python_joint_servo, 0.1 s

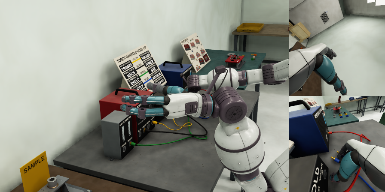R joints 32 63 -22 76 22 -77 148, 632 -844 31, 56 -26 -79, -60 -79 -17, 47, tips 22 12 154, 21 104 154, 9 54 92. L joints 45 -3 20 133 -2 -66 80, 693 376 547, 95 -31 10, -31 -95 -2, 119, tips 21 14 152, 30 -130 154, 6 -130 154. Torso joints 536. Base. Camera 531 1241 881, 16 -92 -36, -99 -16 -4
right.servo_j([0.550, 1.096, -0.380, 1.331, 0.379, -1.349, 2.586])
right.gripper.move(0.047)
right.move_thumb(0.022, 0.012, 0.154)
right.move_index(0.021, 0.104, 0.154)
right.move_middle(0.009, 0.054, 0.092)
left.servo_j([0.789, -0.058, 0.357, 2.315, -0.030, -1.147, 1.393])
left.gripper.move(0.119)
left.move_thumb(0.021, 0.014, 0.152)
left.move_index(0.030, -0.130, 0.154)
left.move_middle(0.006, -0.130, 0.154)
torso.move(0.536)
base.move(0.000, 0.000, 0.000)

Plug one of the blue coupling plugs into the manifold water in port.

right.servo_j([0.529, 1.104, -0.373, 1.333, 0.393, -1.313, 2.575])
left.servo_j([0.789, -0.059, 0.357, 2.314, -0.032, -1.146, 1.393])
left.move_thumb(0.021, 0.013, 0.152)
